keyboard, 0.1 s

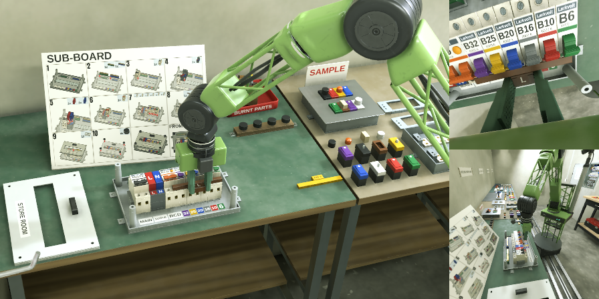R -4 1108 1264, 0 100 0, 95 0 32, 29. Base. Camera 1165, 3 61 79, 100 -5 0

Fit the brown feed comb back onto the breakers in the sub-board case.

> z15
